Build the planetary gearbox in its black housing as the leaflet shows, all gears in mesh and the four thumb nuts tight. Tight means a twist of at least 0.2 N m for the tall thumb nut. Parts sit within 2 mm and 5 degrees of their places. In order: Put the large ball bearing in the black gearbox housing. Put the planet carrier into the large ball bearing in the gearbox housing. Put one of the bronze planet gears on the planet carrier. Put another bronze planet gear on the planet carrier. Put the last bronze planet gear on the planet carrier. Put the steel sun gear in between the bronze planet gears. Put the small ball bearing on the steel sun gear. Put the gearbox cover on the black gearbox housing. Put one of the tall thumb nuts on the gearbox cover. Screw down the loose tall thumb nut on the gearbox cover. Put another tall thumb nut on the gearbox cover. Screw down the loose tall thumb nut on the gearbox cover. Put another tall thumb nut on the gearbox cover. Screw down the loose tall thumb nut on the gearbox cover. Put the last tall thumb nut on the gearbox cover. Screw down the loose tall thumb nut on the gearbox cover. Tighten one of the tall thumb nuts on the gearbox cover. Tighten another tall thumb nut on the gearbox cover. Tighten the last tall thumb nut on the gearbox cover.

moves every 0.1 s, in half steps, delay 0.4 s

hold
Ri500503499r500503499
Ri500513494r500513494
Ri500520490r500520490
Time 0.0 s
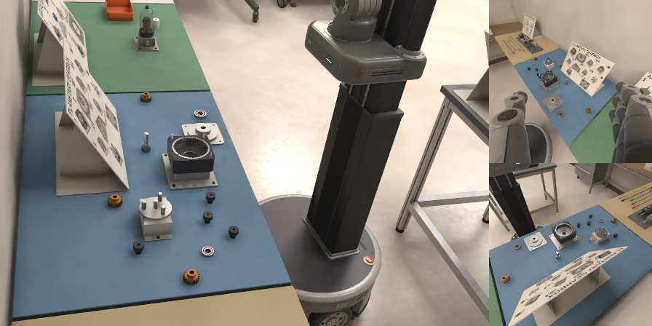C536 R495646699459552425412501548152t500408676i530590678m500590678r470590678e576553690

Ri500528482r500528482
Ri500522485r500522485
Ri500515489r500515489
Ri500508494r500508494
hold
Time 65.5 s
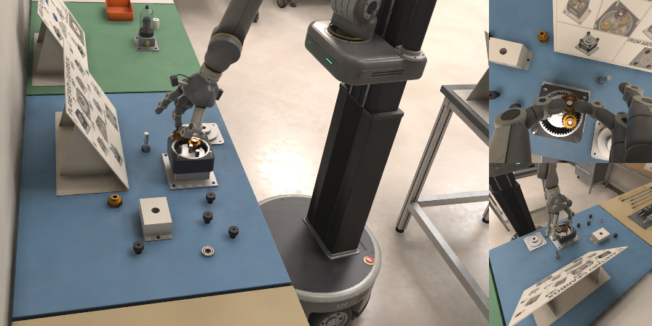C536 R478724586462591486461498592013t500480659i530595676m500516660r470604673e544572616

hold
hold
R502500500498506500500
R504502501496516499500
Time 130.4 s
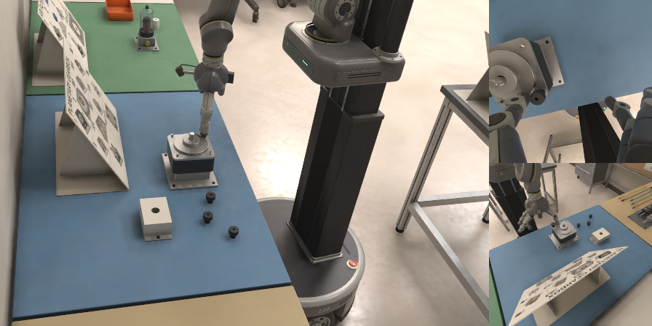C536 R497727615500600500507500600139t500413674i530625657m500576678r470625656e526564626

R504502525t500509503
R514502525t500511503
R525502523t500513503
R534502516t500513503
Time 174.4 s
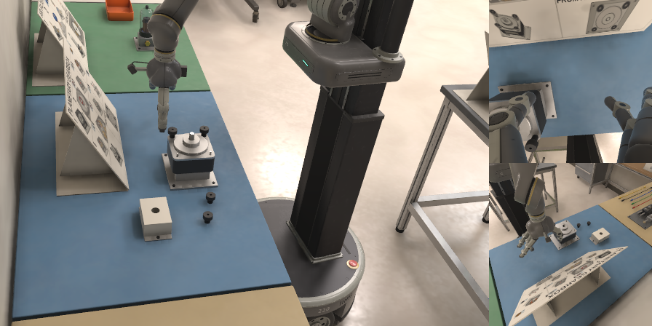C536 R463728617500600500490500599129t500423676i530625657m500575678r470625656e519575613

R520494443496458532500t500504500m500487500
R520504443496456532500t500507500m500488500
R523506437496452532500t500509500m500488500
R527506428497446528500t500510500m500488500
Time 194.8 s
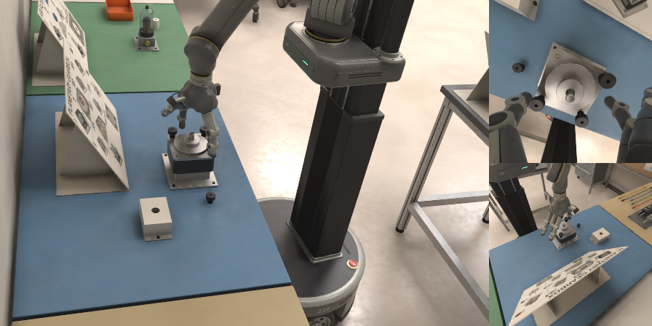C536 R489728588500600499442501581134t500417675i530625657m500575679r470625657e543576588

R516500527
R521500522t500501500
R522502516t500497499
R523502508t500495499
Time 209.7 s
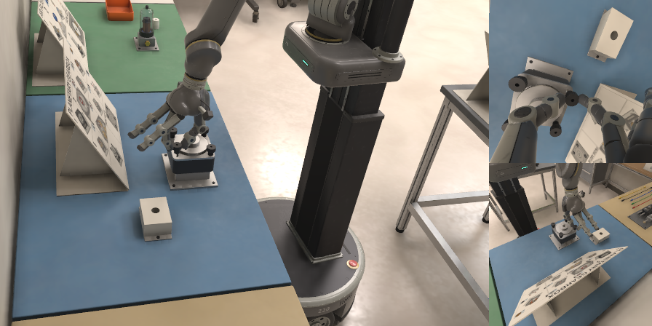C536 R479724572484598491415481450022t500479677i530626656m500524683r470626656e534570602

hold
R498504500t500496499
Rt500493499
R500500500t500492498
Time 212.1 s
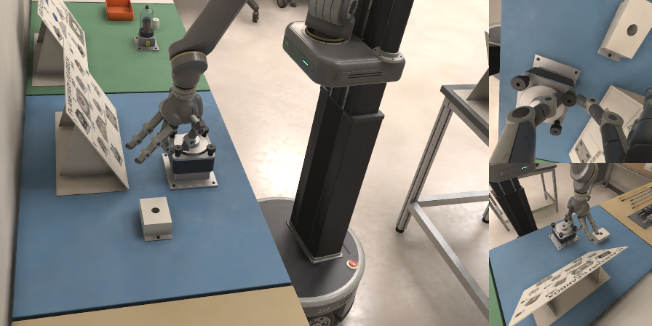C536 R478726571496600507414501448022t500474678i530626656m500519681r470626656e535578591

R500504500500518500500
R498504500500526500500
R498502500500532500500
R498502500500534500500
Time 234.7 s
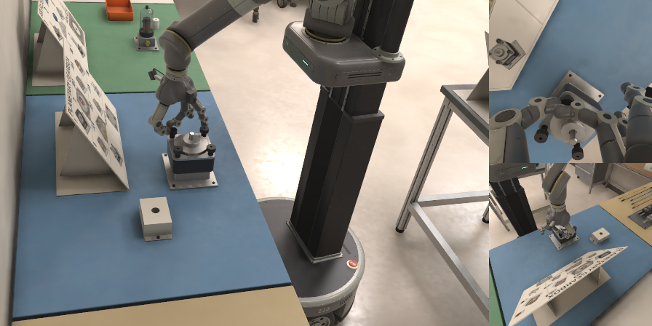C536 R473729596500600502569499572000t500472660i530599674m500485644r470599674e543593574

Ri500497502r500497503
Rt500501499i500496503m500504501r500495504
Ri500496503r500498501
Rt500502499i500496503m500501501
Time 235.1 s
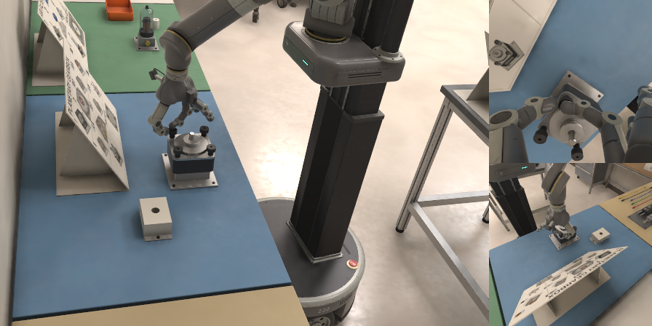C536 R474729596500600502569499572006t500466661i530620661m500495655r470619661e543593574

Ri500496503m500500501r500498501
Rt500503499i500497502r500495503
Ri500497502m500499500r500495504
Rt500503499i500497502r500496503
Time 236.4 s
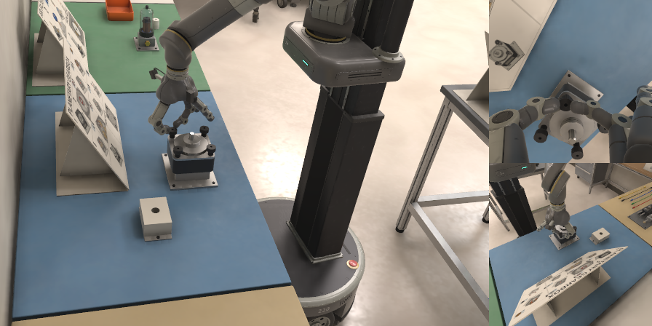C536 R474729596500600502570499572024t500470659i530623659m500518658r470622659e544592574

R496502497498424500500
R496500497500422500500
R500500498500422500500
R500500498500422498500
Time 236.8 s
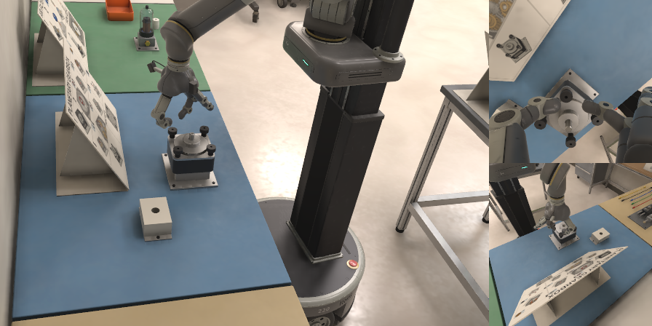C536 R474723596499600502557499582033t500472658i530624658m500529660r470622659e545587577

R498500500500422498500
R498502498498428500500
R498508498500438500500
R498516498500456498500e482506509
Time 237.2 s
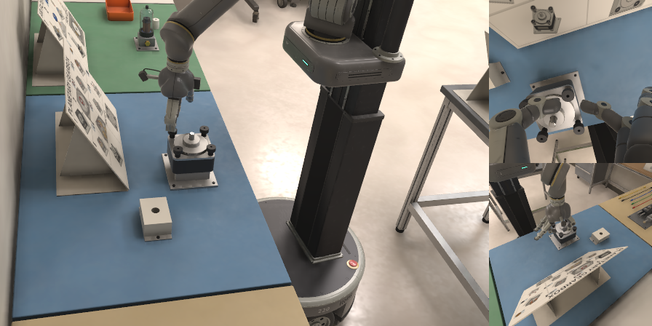C536 R473723595499600501493499600031t500472658i530624658m500526660r470622659e539580587

R500530498500480498500
R502532500
R500516502
hold
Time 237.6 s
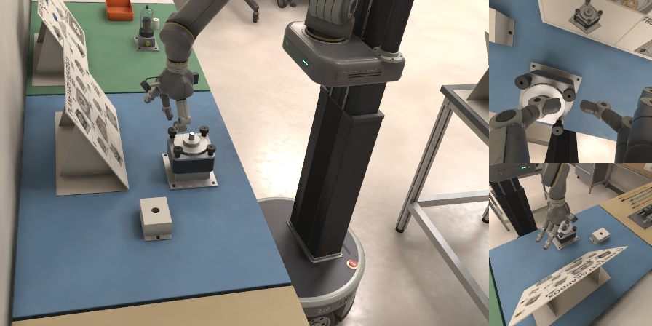C536 R473724595499600500444499583031t500472658i530624658m500526660r470622659e534578592

hold
hold
Rt500502500m500497500r500502498
R500500500498504500500t500504500m500495500
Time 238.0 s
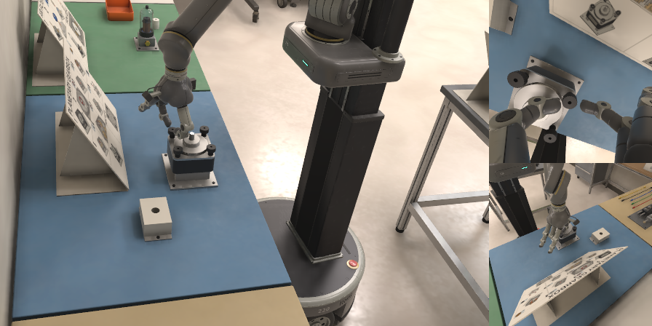C536 R473729595500600500440500580031t500472658i530624658m500526660r470622659e532581591

R500500500498506500500m500495500
R500500500500506500500t500504500m500495500
R500500500500506500500t500503500m500495500
R500500500500508500500t500498500m500495500
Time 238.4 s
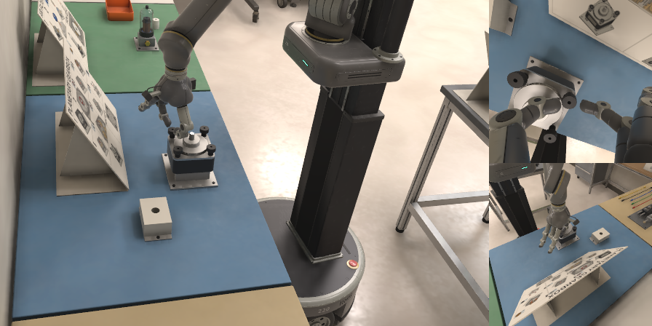C536 R473729595500600500441500580029t500473658i530624658m500525660r470622659e532581591

R500500500500510500500m500495500
R500500500500512500500t500502498i500500499m500495498
R500500498500518500500i500499501r500501499
R502500498500526500500t500505498i500498501m500495497r500500499
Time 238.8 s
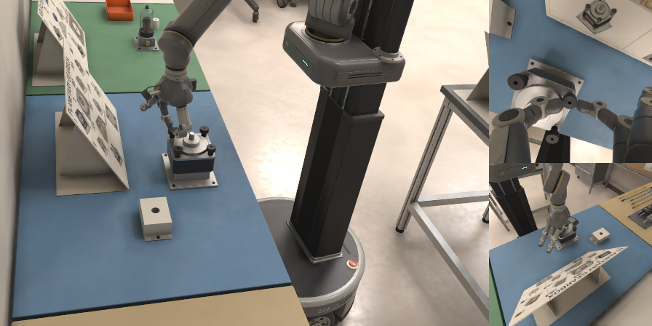C536 R473729595500600500446500584019t500476659i530624658m500519660r470621660e532581591

R500500498500528500500r500499500
R500500500500530500500i500499500
R500500500500530500500t500504498i500496503m500493497r500502498
R500500500500530500500t500505498m500492496r500503497
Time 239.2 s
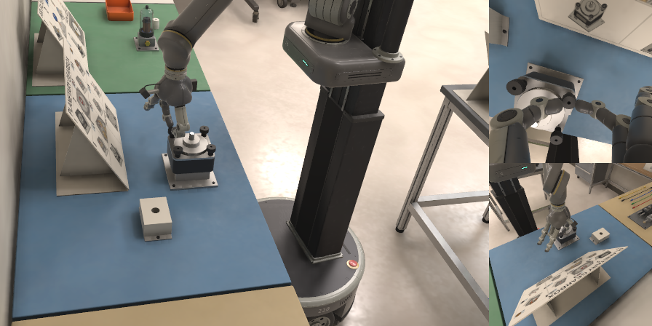C536 R473729595500600500458500591019t500476658i530621660m500518660r470620661e533582589

R500500500500528500500i500496504
R500500500500528500500t500506498i500495504m500491496r500503497
R500500500500530500500t500507497m500490495r500504497
R500500500500530500500
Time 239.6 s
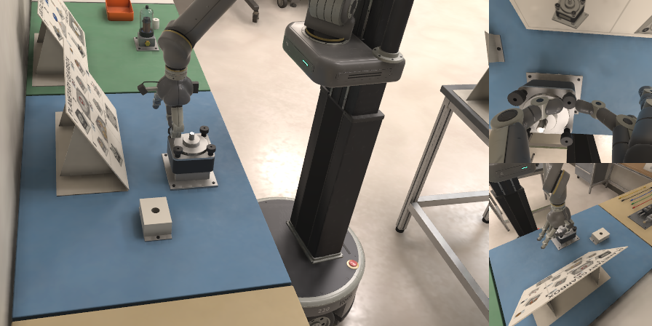C536 R473729595500600500480500598019t500476658i530618662m500518660r470615665e535583586

R500502500500528500500t500508496i500497502m500488494r500504497
R500502500500528500500
R500500500500530500500i500497502m500486493r500499500
R500500500500530500500
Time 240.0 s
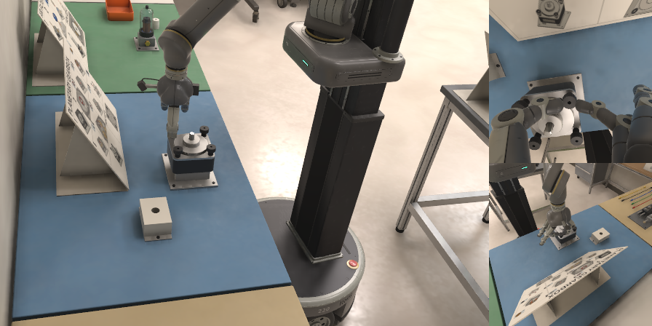C536 R473729595500600499500501600018t500476658i530613666m500518660r470614666e536584584

R500500500500528500500t500509495i500497502m500485492
R500500500500528500500
R500500500500528500500t500510495i500497502m500483492r500504497
R500500500500528498500
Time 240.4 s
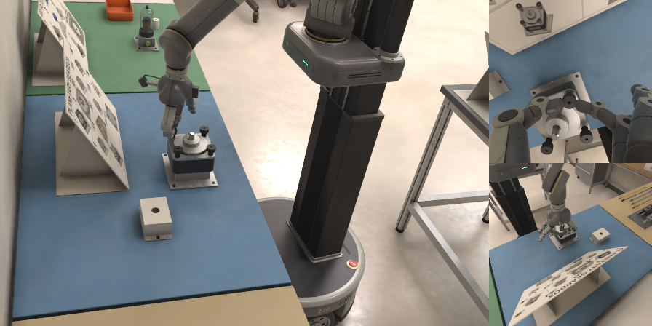C536 R473729595500600499525501597018t500477658i530610668m500518660r470613667e538586581

Rt500511494i500497502m500482490r500504497
R500502500502504500500
Rt500512493i500497501m500481489r500502498
R500502500500500500500
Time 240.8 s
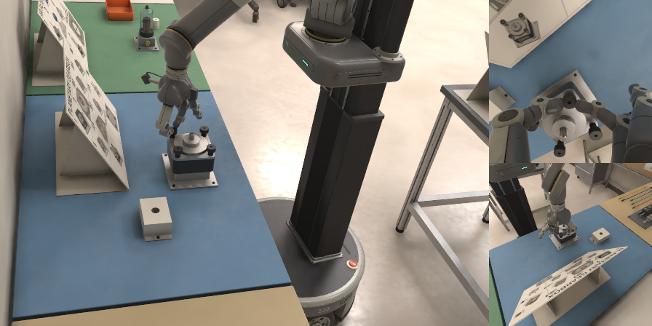C536 R473729595500600499545501589018t500476658i530608670m500518661r470610669e540588579

Rt500510495m500484492r500502499
R500502500500504500500t500503499i500501500m500494498r500503498
R500502500500506500500t500499500i500502500m500501500r500503498
R500502500500506500500t500498500m500502500
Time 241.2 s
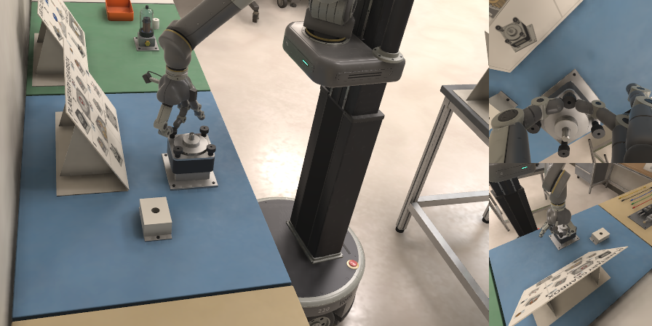C536 R473729595500600500547500588018t500477658i530604671m500518661r470608670e540589578

R498502500500498500500t500496500m500504500
R498500502500456500500t500495500m500505500e490490512
R500500502500412500500i500509494m500508500r500506495
R500500502500396500500t500498500i500511492m500505500r500508494
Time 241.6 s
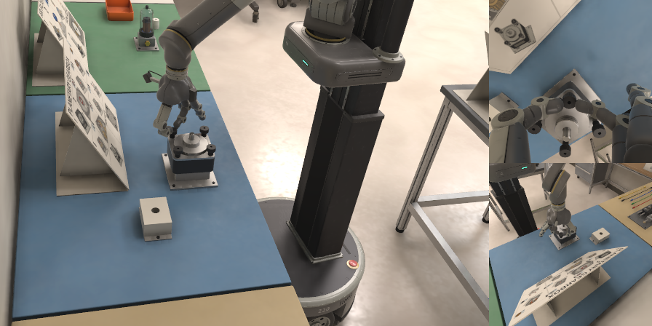C536 R473729595500600500550500587019t500476658i530606671m500518661r470611668e541589578

R498498500500398500500i500514489r500511491
R498498500500402500500i500509492r500509493
R500500500500410500500t500501500i500510492r500505495
R500500500500444500500i500508493r500504496
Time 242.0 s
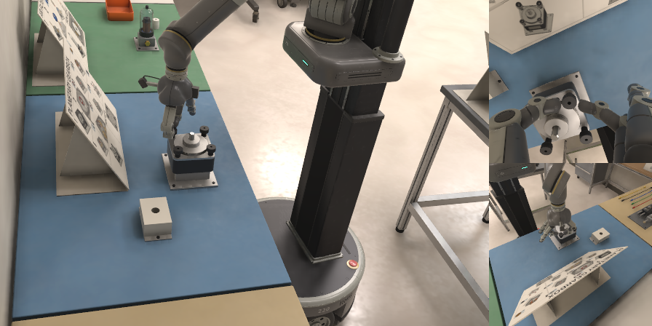C536 R473729595500600500508500600029t500472658i530610669m500524660r470613667e538587581

Ri500507494
R500500498500498500500
R500500500i500505496
Ri500504496
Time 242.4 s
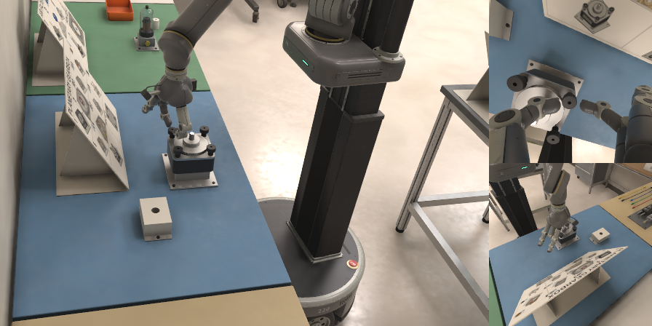C536 R473729595500600500442500581031t500472658i530618662m500526661r470622659e532581590

Ri500502498
Ri500501499
R500500500500502500500t500505500m500494500
R500500500500504500500
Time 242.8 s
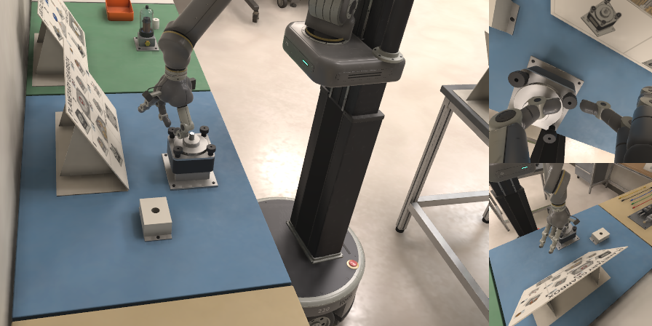C536 R473729595500600500439500579030t500472658i530623659m500526661r470624657e532580591

R500500500500506500500
R500500500500508500500t500503500m500494500
R500500500500508500500t500498500m500494500
R500500500500506500500m500498499
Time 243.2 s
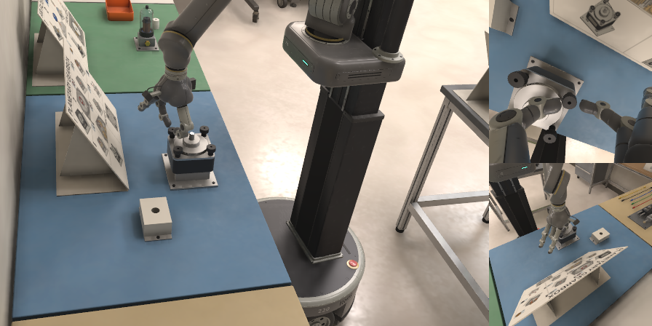C536 R473729595500600500440500580026t500474658i530625657m500524661r470624657e532580591

R500500500500508500500t500502498i500498502m500495497r500498502
R500500500500510500500i500496504r500496504
R500500500500514500500t500504498m500494497r500494505
R500500500500522500500t500504499
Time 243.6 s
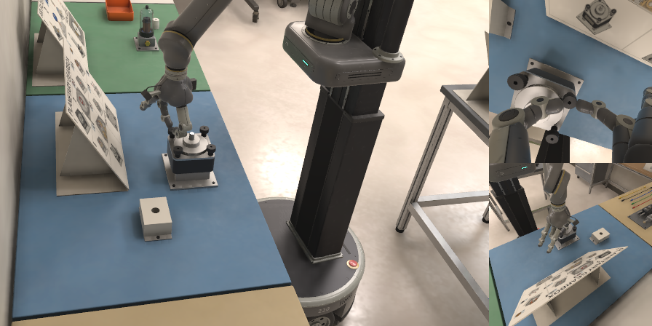C536 R473729595500600500444500583019t500476658i530625657m500518661r470624657e532581591

R500500500500528500500t500505498i500498502m500493497r500497502
R500500500500530500500r500496503
R500500500500530500500i500498502m500491496r500496503
R500500500500530500500t500506498r500495504
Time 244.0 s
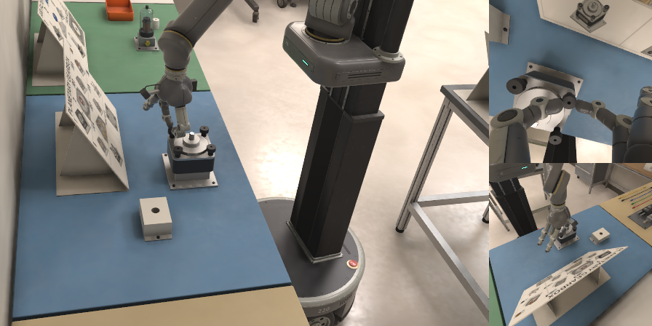C536 R473729595500600500453500588019t500476658i530621660m500518660r470620661e533581590

R500500500500530500500t500507497i500498501m500490495r500496503
R500500500500528500500
R500500500500528500500t500508496i500498502m500488494r500497502
R500500500500530500500i500494504m500487494r500497502
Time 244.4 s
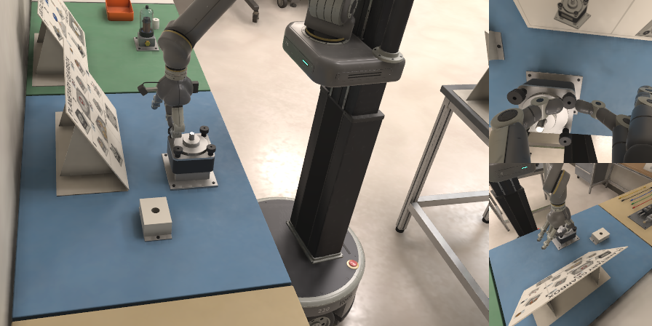C536 R473729595500600500477500597018t500476658i530619662m500518660r470615665e535583586

R500500500500530500500
R500500500500528500500t500509496i500496503m500485493r500497502
R500500500500528500500t500510495i500495503m500485492r500497502
R500502500500530500500
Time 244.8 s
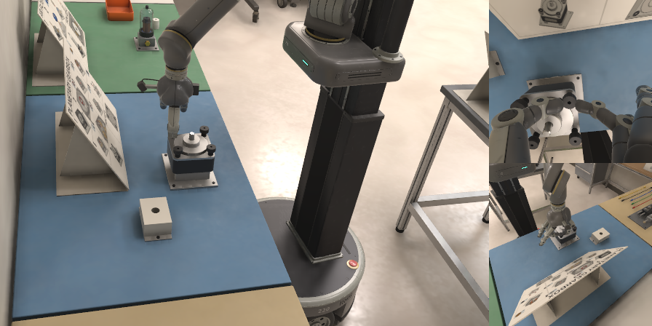C536 R473729595500600500496500600018t500476658i530617663m500518660r470612667e536584585

R500502500500530500500m500483491r500497502
R500502500500528500500t500511494i500497502
R500502500500528500500i500497502m500482490r500497502e511514484
R500502500500530500500
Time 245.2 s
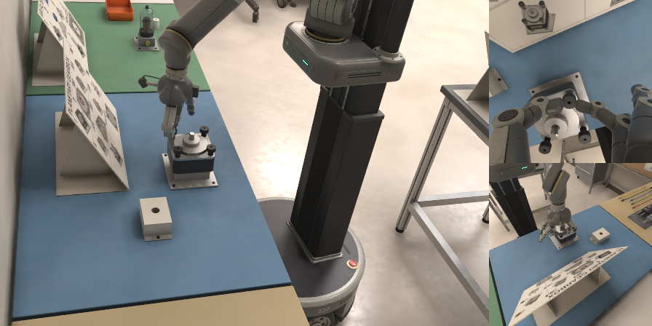C536 R473729595500600500519500598018t500476658i530610668m500518660r470609669e538586582

R500502500500522500500t500512493i500497502m500481489r500498501
R500500500500510500500
Rt500513493i500497501m500479488r500498501
Rt500514492r500497501
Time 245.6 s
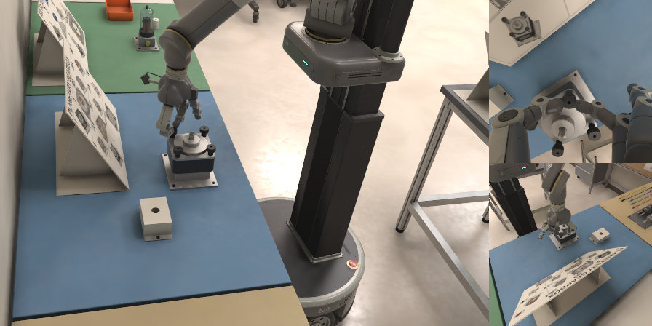C536 R473729595500600499541501591018t500476658i530606671m500518660r470606671e540588579

Ri500497501m500478487r500497502
R498502500500502500500t500507496i500500501m500488494r500499500
R498502500500506500500t500499500i500502500m500499500r500502499
R500500500500506500500t500498500m500501500
R500502500500506500500t500497500m500503500
R500502500500480500500t500495500m500505500
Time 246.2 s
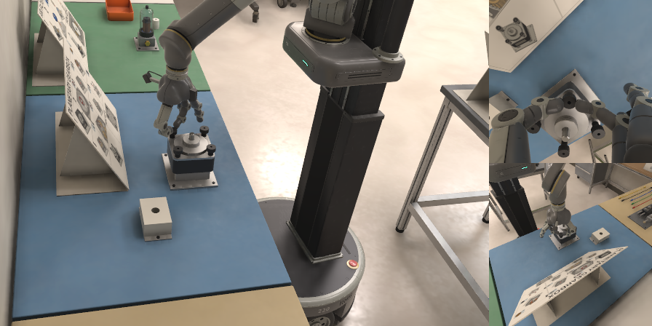C536 R473729595499600500547501588018t500476658i530601673m500518660r470602673e541589578

R500500500500432500500t500495500i500506496m500508500r500506496
R498498502500402500500t500497500i500511492r500513491
R498500502500396500500t500499500i500513491m500504500r500515490
R498500500500400500500i500514490m500501500r500514490
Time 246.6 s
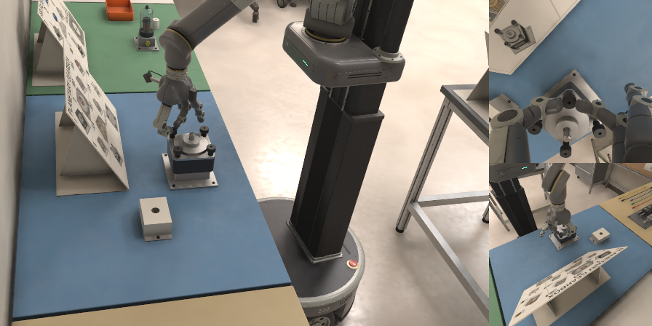C536 R473729595499600500551501586020t500475658i530604673m500518660r470604672e541590577

R498498500500402500500t500501500i500511491r500509493
R500498500500424500500i500507494r500506495
R500500500500464500500i500503497
Ri500505496
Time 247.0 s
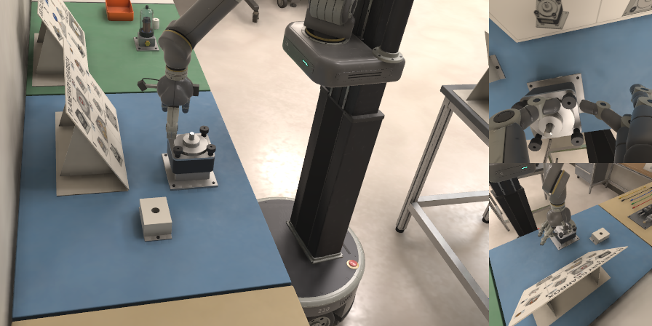C536 R473729595500600499489500599031t500471658i530612667m500526660r470614665e536584585

hold
hold
Ri500501499
Rt500504500m500495500
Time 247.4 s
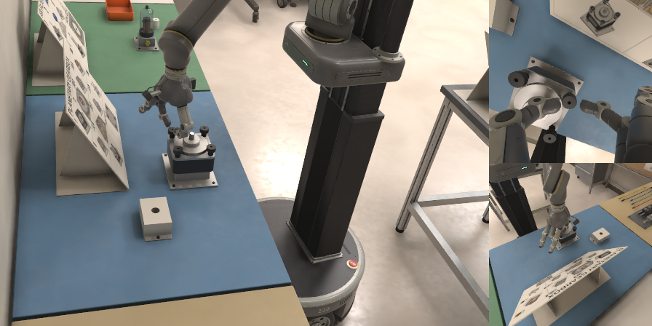C536 R473729595500600499439500579030t500472658i530620661m500526660r470624657e532580592

R500500500500504500500t500505500
R500500500500506500500m500495500
R500500500500506500500t500504500m500494500
R500500500500508500500t500503500m500495500
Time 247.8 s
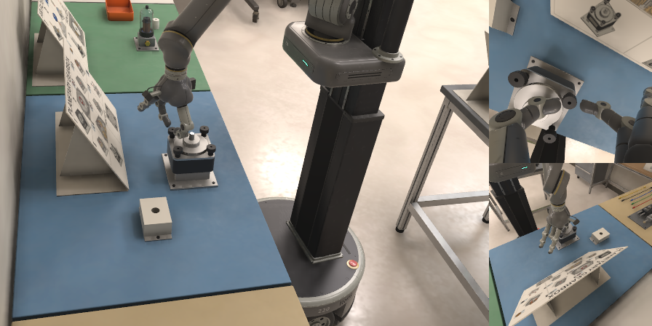C536 R473729595500600499439500579030t500472658i530625657m500526660r470625657e532580592

R500500500500508500500t500498500m500495500
R500500500500506500500t500501498m500495497r500499501
R500500500500508500500t500502498i500497502r500497503
R502500500500512500500t500504498i500496503m500494497r500496504
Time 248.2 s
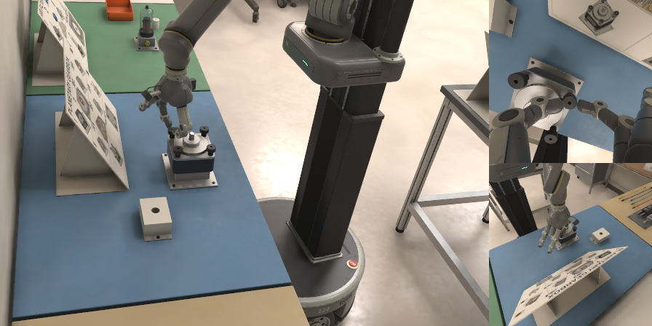C536 R473729595500600499442500581020t500476658i530624657m500520660r470625657e532581591

R502500500500520500500i500495504r500497503
R500500500500526500500t500505498i500495504r500497502
R500500500500528500500i500495504m500493497r500498502
R500500500500530500500t500506497i500495504m500492496r500498501
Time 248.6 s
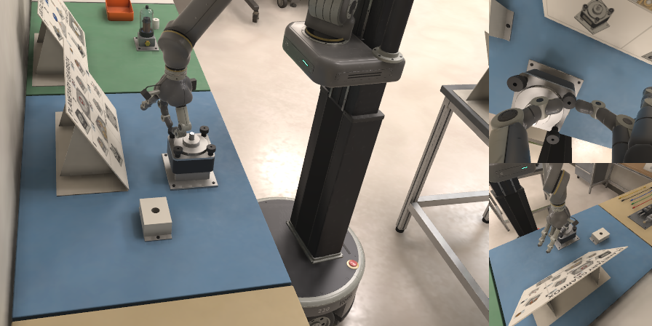C536 R473729595500600500448500585018t500476658i530623659m500518660r470623658e533581590

R502500500500530500500i500496503m500491496r500501499
R502500500500530500500t500507497i500496503m500490495r500501499
R502500500500530500500
R500500500500530500500t500508496i500497502m500488494r500502498
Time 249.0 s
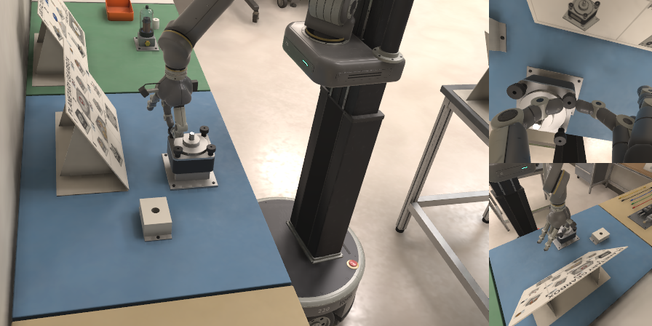C536 R473729595500600500463500593019t500476658i530618662m500518660r470617663e534582588

R500502500500530500500
R500502500500530500500t500509496i500497502m500487494r500502498e509514481
R500502500500530500500
R500500500500530500500t500510495i500497502m500485493r500504497
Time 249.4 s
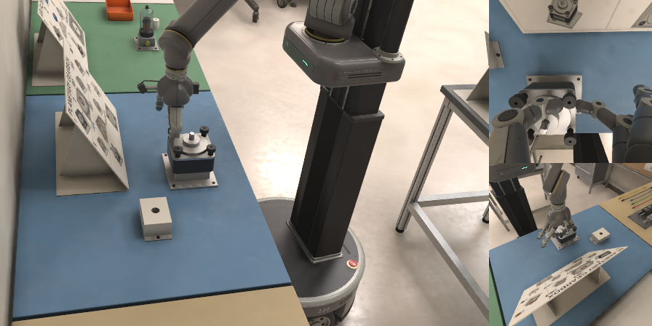C536 R473729595500600500485500599019t500476658i530613666m500518660r470615666e536583586

R500500500500530500500i500497502m500485492r500504497
R502502500500528500500
R502502500500528500500t500511494i500497502m500483491r500502498
R500502500500530500500
